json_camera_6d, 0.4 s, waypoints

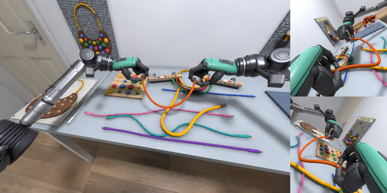R 187 -54 411, -50 51 70, -77 -63 -10, 0, tips 17 38 105, 19 56 108, 6 45 63, -10 43 56, -22 42 51. L -5 -71 446, 61 59 52, -79 52 34, 0, tips 16 -38 105, 19 -56 108, 7 -45 63, -10 -43 56, -22 -42 51. Base. Head 10 27. Camera 379, -5 -72 -69
{"right": {"position": [0.187, -0.054, 0.411], "rotation": [-0.384, 0.592, -0.708, -0.773, -0.625, -0.104], "gripper": 0.000, "thumb": [0.017, 0.038, 0.105], "index": [0.019, 0.056, 0.108], "middle": [0.006, 0.045, 0.063], "ring": [-0.010, 0.043, 0.056], "little": [-0.022, 0.042, 0.051]}, "left": {"position": [-0.005, -0.071, 0.446], "rotation": [0.071, 0.615, -0.785, -0.786, 0.520, 0.336], "gripper": 0.000, "thumb": [0.016, -0.038, 0.105], "index": [0.019, -0.056, 0.108], "middle": [0.007, -0.045, 0.063], "ring": [-0.010, -0.043, 0.056], "little": [-0.022, -0.042, 0.051]}, "base": [0.000, 0.000, 0.000], "head": [0.178, 0.474]}

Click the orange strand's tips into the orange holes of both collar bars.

{"right": {"position": [0.186, -0.054, 0.411], "rotation": [-0.384, 0.592, -0.708, -0.773, -0.625, -0.104], "gripper": 0.000, "thumb": [0.021, 0.061, 0.089], "index": [0.024, 0.033, 0.090], "middle": [0.006, 0.044, 0.063], "ring": [-0.010, 0.043, 0.056], "little": [-0.022, 0.042, 0.051]}, "left": {"position": [-0.006, -0.071, 0.446], "rotation": [0.071, 0.615, -0.785, -0.785, 0.520, 0.336], "gripper": 0.000, "thumb": [0.021, -0.061, 0.089], "index": [0.024, -0.033, 0.090], "middle": [0.007, -0.045, 0.063], "ring": [-0.010, -0.043, 0.056], "little": [-0.022, -0.042, 0.052]}, "base": [0.013, -0.033, 0.000], "head": [0.179, 0.475]}
